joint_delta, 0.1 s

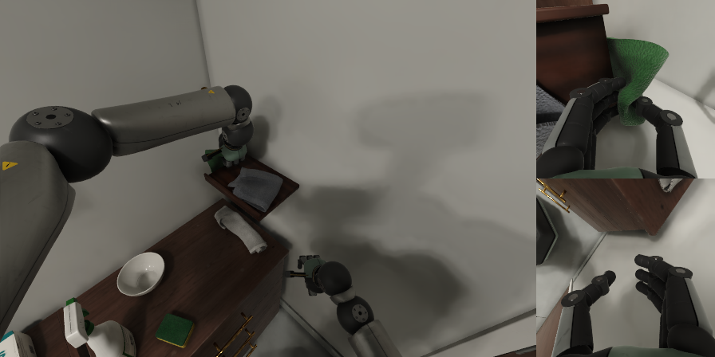R joints -19 10 -12 121 0 -73 21, 445 -188 89, 46 4 -89, 88 -10 46, 28, tips 0 -24 145, 23 22 147, 0 22 147, -23 22 147. L joints 101 2 -105 64 -72 -26 -4, 764 37 373, 65 18 -74, 65 37 66, 10, tips 0 13 144, 23 -8 145, 0 -15 147, -23 -10 145. Torso joints 880. Base. Head -8 42. Camera 138 -12 813, 73 -10 -67, -14 -99 0

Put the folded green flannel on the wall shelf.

R500500500500500500500501t500500500i500500500m500500500r500500500 L499478502510468479547490t500493497i500502499m500507498r500502499
